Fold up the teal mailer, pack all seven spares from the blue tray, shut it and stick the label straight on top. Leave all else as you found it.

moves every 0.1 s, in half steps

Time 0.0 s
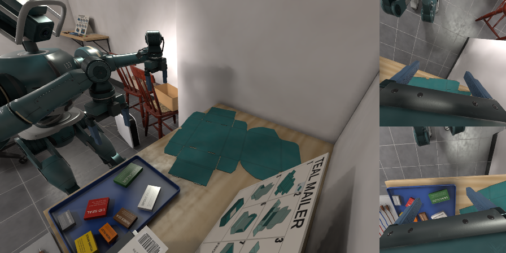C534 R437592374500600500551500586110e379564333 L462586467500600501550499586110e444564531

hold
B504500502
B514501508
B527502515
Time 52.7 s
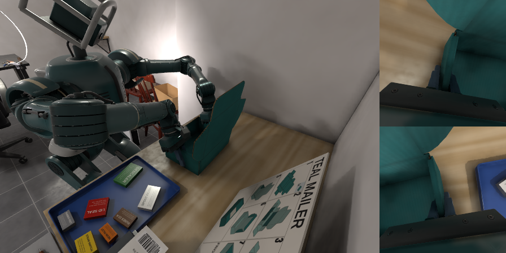C534 R497623370532592476439500420009e452545319 L534624415528593476438499422012e499569499

L505534497
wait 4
L505524497
L503514497
L503504497
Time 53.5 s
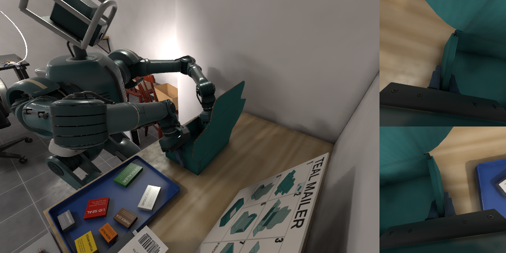C534 R497623370532592476439500421009e452544319 L534624415528593476438499422012e499568499

L501496498496500493519
L503494497
L506492500499500496509
L513494509
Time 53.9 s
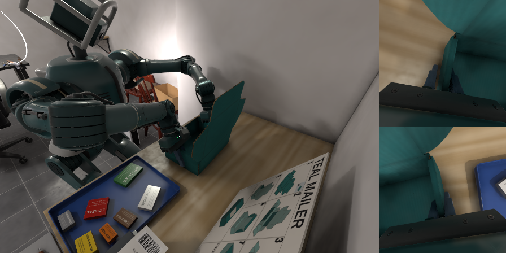C534 R496623370532592477440501420009e451544318 L535622415530592476438500422025e498568499

L516496515498500499493
L514496513
L516494515500498498500
hold
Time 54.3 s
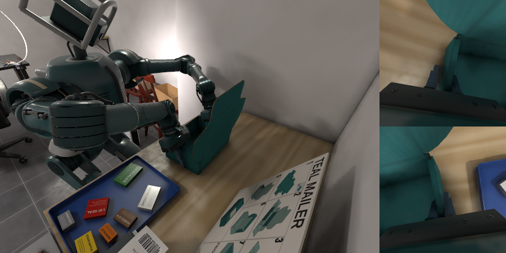C534 R497623370532592478440502420009e451544318 L536622416531592476438500422021e498568501

hold
hold
L510504508498500500493
L508512506498500500489
L508522506
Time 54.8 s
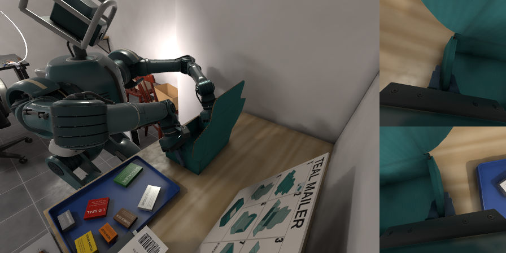C534 R497623370532592477440500420009e452544319 L535623415530592475438500422012e498568500

L508528508
L505540503
L502546501
L502544500
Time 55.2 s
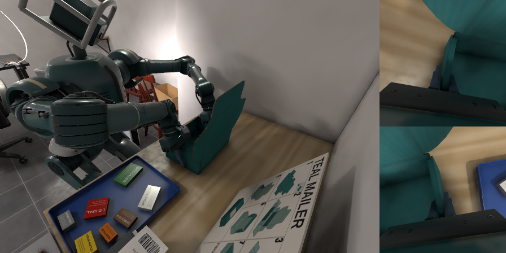C534 R497623370532592477440500420009e452544319 L535624415531592476438500422011e498569500

L501544498498500500505
hold
L501540496
L503538495497500495497
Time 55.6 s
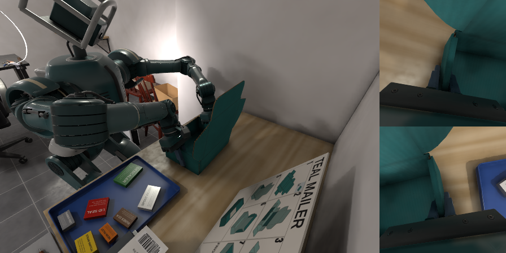C534 R497623370532592477440500420009e452545319 L534624415528593477438499422016e499569499

hold
L505538497
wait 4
R497508497500498500521 L503516497496500493521
R499496502 L501490498
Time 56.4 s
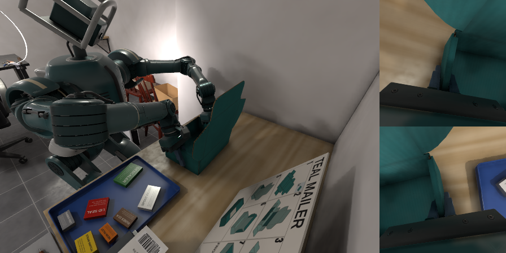C534 R497623370532592476439500421009e452545319 L534625415528593477438499422013e499569498

R501466504 L501450496
R503434503e491484498 L501410498e498458509
R500418500e478456495 L503394503495500497500e496448507
R500420500e477448499 L507400511497500503500
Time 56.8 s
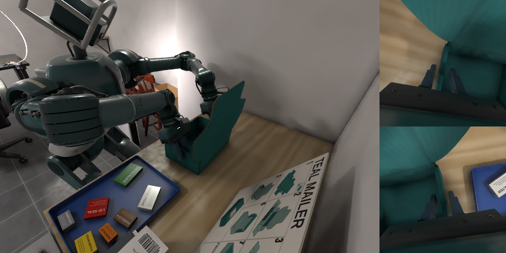C534 R496612370532592477440500420030e449539318 L535609415530592475438500422034e498562500

R500420500 L515414529498500507500
R500426500 L526426545497500511500
R500456500 L533446558496502516500
R500484502 L536456563494502518500
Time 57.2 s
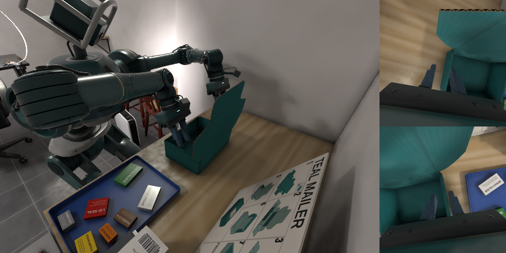C534 R496598370532592477440501420030e445532317 L539593424523593473438493422034e496556505

L535464566494500518500
L531468560494500518500
L530470552496500516500
L526474545497502511500
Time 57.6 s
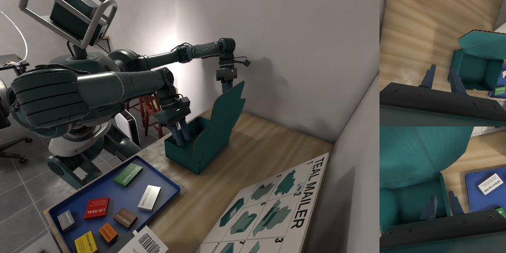C534 R496598371532592477440500420030e445532318 L546586437511594469439481423034e494556508

L515484527498502507500
hold
L500502500
hold
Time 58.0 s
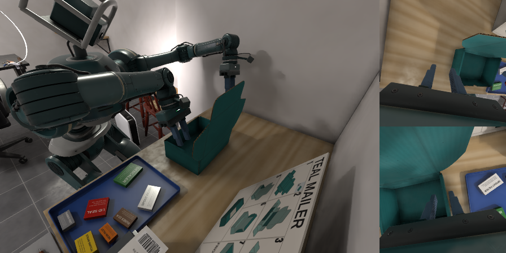C534 R496598370532592477440500420030e445532318 L548584440507594467439478424034e494555508

hold
hold
hold
R500500498
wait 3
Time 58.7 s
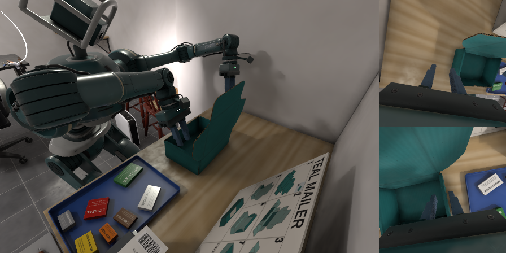C534 R496598370532592477440500420030e445532317 L548584440508594468439479424034e494555508

B496502500
B487508500
B477515500
B473518500
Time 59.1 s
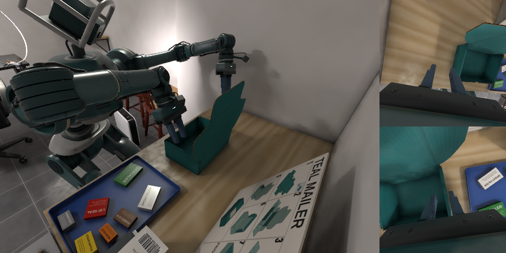C534 R491598376532592477440500420030e441532322 L543584446508594468439479424034e490555512

B480514500
hold
hold
hold
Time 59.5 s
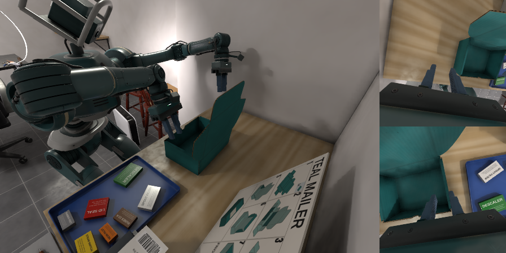C534 R489598379532592477440500420030e437532327 L540584449508594468439479424034e486555518

hold
L500500502
hold
hold
hold
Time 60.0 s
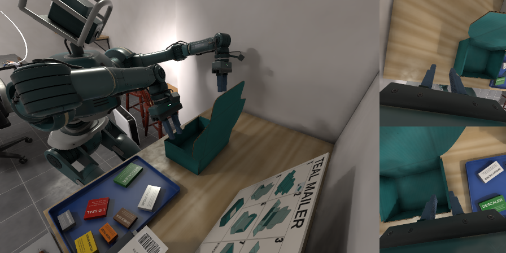C534 R489598379532592477440500420030e438532326 L541584449508594468439479424034e487555517

R476500477501490506540
R449500451503478512540
R422502427504466516540
R406504414505460519535
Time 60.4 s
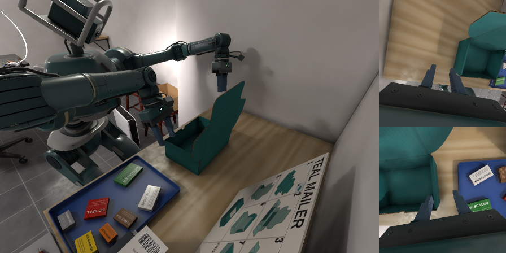C534 R482598373529594481449499414049e427535315 L541584449508594467439479424034e487555517

R399504408503458522500
R396504406504458524500e362546425
R399504410503458522500e360552444
R404504411505460521500e365560462
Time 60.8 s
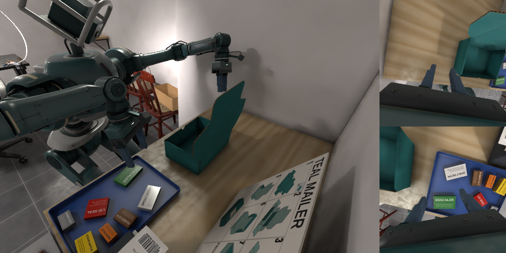C534 R458598351518598493482496402079e398545299 L540584449508594467439478424034e487555517

R406504414503460522500
R407506416503462522500
R415520422503464520500
R425538430502470518500
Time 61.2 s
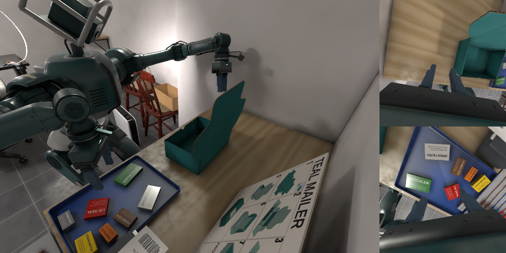C534 R439600334505600499510499400079e373559296 L540584449508594467439478424034e487555517

R452564454501480512500
R478580479
R495556495
R500520498
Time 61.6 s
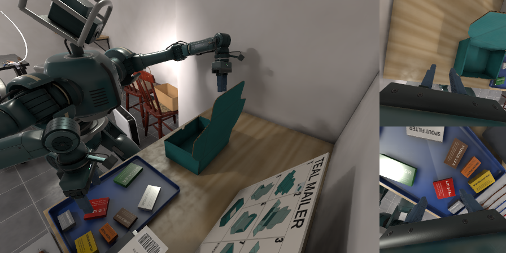C534 R433613328500600500518500402079e364565298 L541584449508594468439479424034e487555517

hold
R500500500
R500504500
R500522498
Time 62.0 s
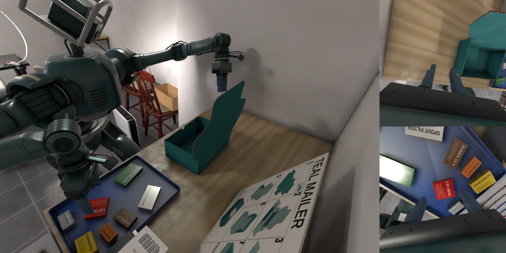C534 R433614328500600500518500402079e364565298 L540584449508594468439479424034e487555517

R501540498
R501548498
R500544498
R500536500
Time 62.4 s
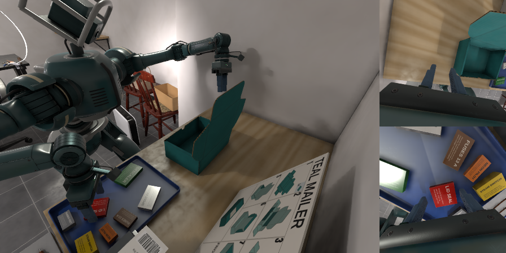C534 R433624327500600500518500402079e364566298 L541584449508594468439479424034e487555517

R500524500500500500471
R500514500
R500506500
hold
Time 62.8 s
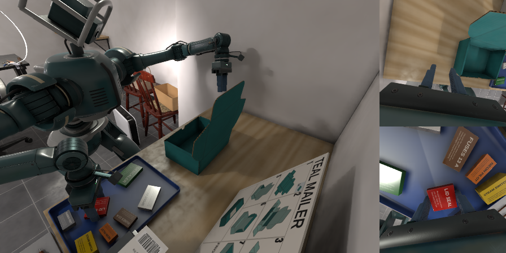C534 R433626327500600500518500402057e364566298 L540584449508594468439479424034e487555517

hold
hold
R500496500
R500468500500500500492
R502434500
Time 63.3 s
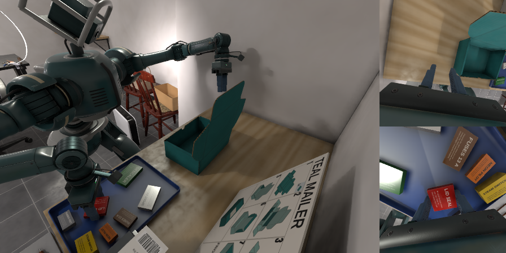C534 R433624327500600500518500402056e364566298 L541584449508594468439479424034e487555517

R503400503
R511384510500496500500
R537400534500490500500
R566428560500484502500e609428489
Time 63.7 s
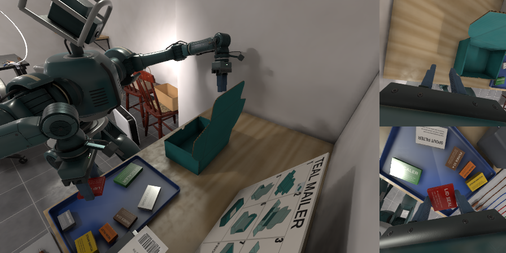C534 R436603330501600500521500402056e370562296 L540584449508594468439479424034e487555517

R588464579500480502500e630414501
R595486585500480500500
R599500591500478500500
R601500590501476498500
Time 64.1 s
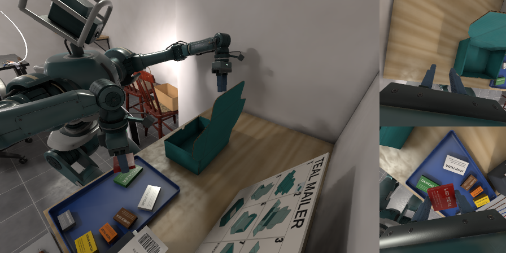C534 R455598348499600499536500407056e399545299 L540584449508594468439479424034e487555517

R601502590501476498500
R601502590501478498500e623470564
R601502590501478498500e615478572
R601500590501476498500e606488579
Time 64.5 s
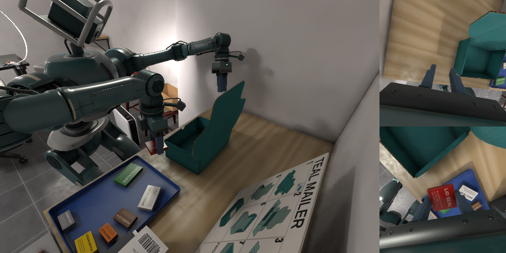C534 R474598364499600499549500413056e425539312 L541584449508594468439479424034e487555517

R601502590501476498500e600498586
R601502590500478498500e591504593
R598502589500478498500e585510601
R601500590502476500500e577512609
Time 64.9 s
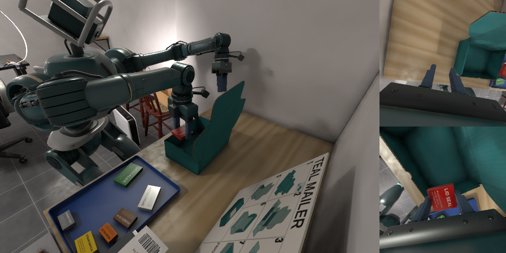C534 R497598385500600499564500423056e445539331 L540584449508594468439479424034e487555517

R600502588502476500500e568520617
R600508586501478498500
R587536577499480496500
R571570563500484498500
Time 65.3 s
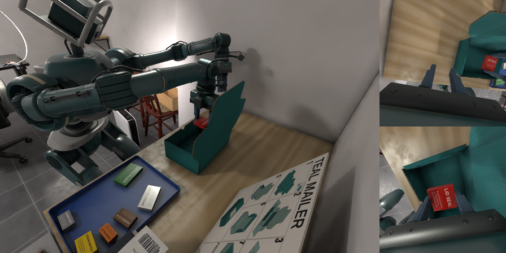C534 R517600403499600500576501435056e458545357 L541584449508594468439479424034e487555517

R544606534500490498500
R519620510
R504596499
R500560500
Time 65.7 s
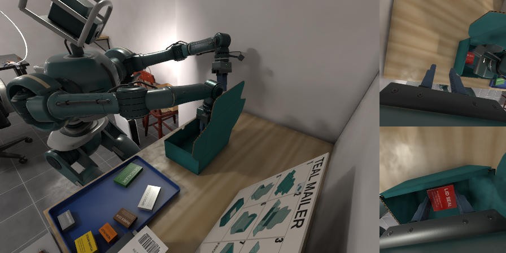C534 R522621408500600500579500438056e461558365 L541584449508594468439479424034e487555517

R501530498
R500520498
R500510498
R500504500
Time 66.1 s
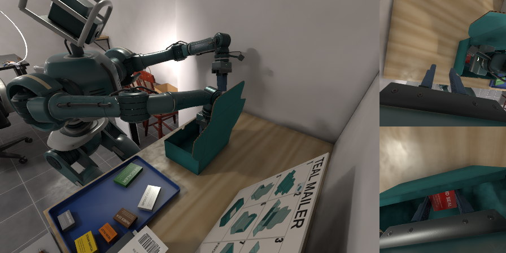C534 R522626408500600500578500438056e461560364 L541584449508594468439479424034e487555517

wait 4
R502498500
hold
hold
hold
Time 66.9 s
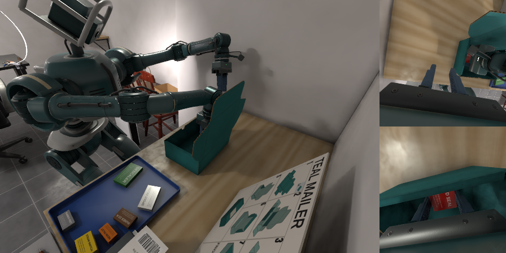C534 R522626408500600500578500438056e461560365 L541584449508594468439479424034e487555517

R500500500500500500515
R500500500500500500510
hold
hold
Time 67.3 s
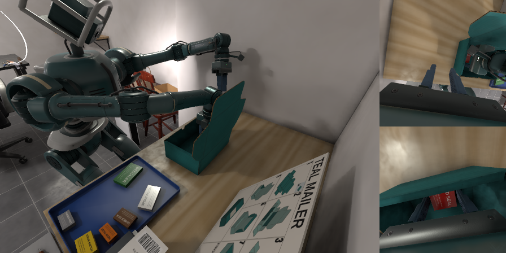C534 R522626408500600500579500438066e461560365 L540584449508594468439479424034e487555517

R500472500
R500420500
R492384494500500500507
R478378485500498500500
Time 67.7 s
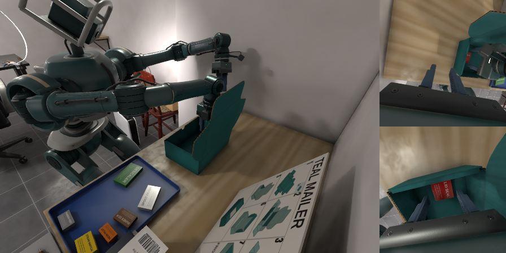C534 R522612408500600500579500438069e461553364 L541584449508594467439479424034e487555517

R453404470500496500500
R426444452500492500500
R406478437500492502500
R396494431500492502500e444474382
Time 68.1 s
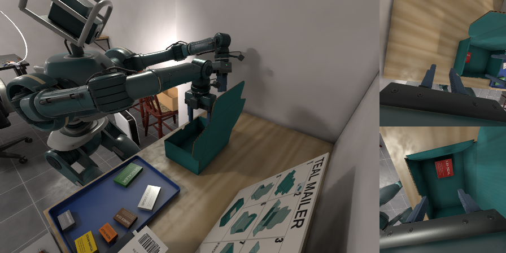C534 R508598398501600500581499442073e454542346 L541584449508594467439478424034e487555517

R394502431500492502500e438480392
R394504431500490502500e434488401
R396504431501490504500
R397504433501492504500
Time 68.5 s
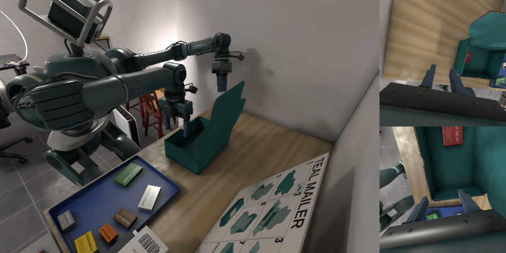C534 R486598384501600500585499447073e440539324 L540584449508594467439478424034e487555517

R399504434500492502500
R402504436500492502500
R406504439499492502500
R406504439499492502500
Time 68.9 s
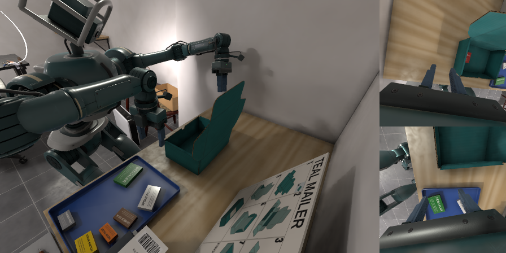C534 R466598371501600500588499452073e422542309 L540584449508594467439478424034e487555517

R411512442500492502500e407520451
R419528446500494502500e409526457
R438548460500496502500
R466572478
